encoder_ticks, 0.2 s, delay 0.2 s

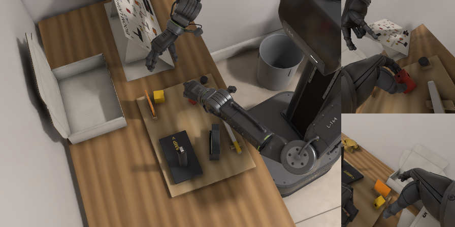R joints 22 68 -28 131 39 -57 58, 491 -238 184, 23 25 -94, 97 1 24, 81, tips 13 -11 103, 20 89 104, 5 90 105, -8 34 56, -18 33 50. L joints 59 18 -88 95 63 -33 3, 425 -146 59, -2 -28 -96, -25 93 -26, 32, tips 13 -18 104, 20 -61 105, 5 -63 105, -8 -34 56, -18 -33 50. Torso joints 714. Base. Camera 769 477 1289, -17 -43 -89, -87 49 -7
2293,2819,1734,3533,2497,1402,2709,81,13,-11,103,20,89,104,5,90,105,-8,34,56,-18,33,50,2723,2247,1049,3128,2768,1672,2077,32,13,-18,104,20,-61,105,5,-63,105,-8,-34,56,-18,-33,50,714,0,0,2048

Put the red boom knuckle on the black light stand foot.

2293,2819,1734,3533,2497,1402,2708,81,13,-10,103,19,89,104,5,90,105,-9,34,56,-17,32,50,2716,2240,1045,3116,2757,1676,2075,26,13,-18,105,20,-56,105,5,-55,105,-8,-34,56,-18,-33,49,714,0,0,2048
